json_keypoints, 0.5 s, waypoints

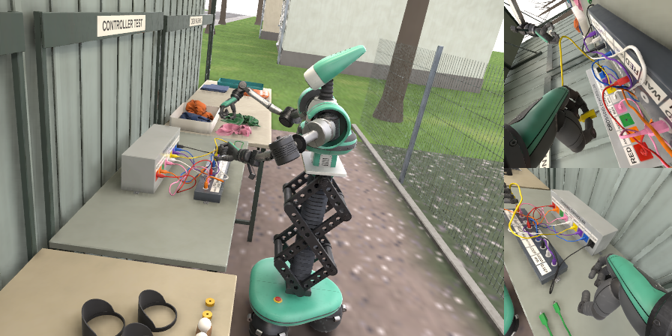R 487 -415 1035, -15 25 -96, 87 49 -1, 14, tips 17 26 106, 17 68 108, 7 43 74, -10 40 66, -21 39 59. L 501 84 986, 97 11 -23, -13 99 -10, 2, tips 18 -34 106, 18 -58 107, 7 -45 63, -10 -44 56, -22 -42 50. Base. Camera 332 1860 1646, -1 -93 -36, -99 -4 13
{"right": {"points": [505.0, -445.7, 1149.9, 472.0, -423.7, 1035.4, 501.9, -406.8, 1035.1], "thumb": [16.8, 26.3, 106.4], "index": [17.1, 67.8, 107.7], "middle": [6.6, 43.4, 73.8], "ring": [-9.7, 40.4, 65.8], "little": [-21.3, 38.8, 59.2]}, "left": {"points": [384.6, 70.7, 1013.8, 499.2, 94.6, 985.3, 502.2, 72.6, 987.5], "thumb": [18.0, -34.3, 105.5], "index": [18.4, -58.4, 107.5], "middle": [6.7, -44.8, 62.7], "ring": [-9.9, -43.6, 55.6], "little": [-22.4, -41.9, 50.4]}, "base": [0.0, 0.0, 0.000]}

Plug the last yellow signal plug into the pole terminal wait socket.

{"right": {"points": [505.2, -445.8, 1149.7, 472.3, -423.8, 1035.2, 502.0, -407.0, 1034.9], "thumb": [16.9, 26.0, 106.3], "index": [17.0, 68.1, 107.7], "middle": [6.7, 43.4, 73.9], "ring": [-9.5, 40.2, 65.2], "little": [-21.1, 38.8, 58.5]}, "left": {"points": [383.6, 72.8, 998.3, 499.5, 93.5, 972.8, 501.7, 73.7, 974.4], "thumb": [18.7, -44.3, 99.5], "index": [20.4, -48.1, 102.3], "middle": [6.7, -45.3, 62.3], "ring": [-10.0, -43.7, 55.6], "little": [-22.1, -41.8, 50.5]}, "base": [0.1, -0.2, 0.000]}
